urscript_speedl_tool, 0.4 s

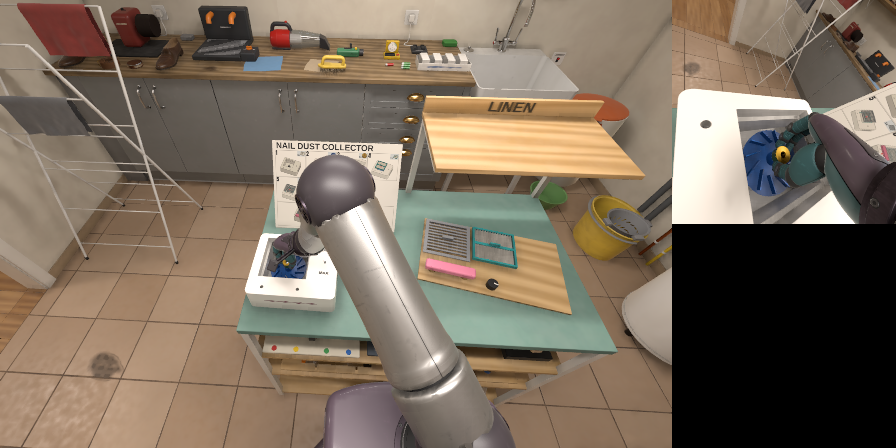R -148 788 511, 0 100 -1, -70 1 72, 18, tips 15 30 124, 24 63 125, 6 64 125, -10 41 56, -22 41 51. Base. Camera 847, 0 76 64, 100 0 0

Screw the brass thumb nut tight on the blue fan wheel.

speedl(in_tool([-0.002, 0.000, 0.000, 0.00, -0.01, 1.71]), a=5)
rq_move(245)
set_thumb([0.000, 0.000, 0.000])
set_index([0.000, 0.000, 0.000])
set_middle([0.000, 0.000, 0.000])
set_ring([0.000, 0.000, 0.000])
set_little([0.000, 0.000, 0.000])
set_base([0.000, 0.000, 0.000])
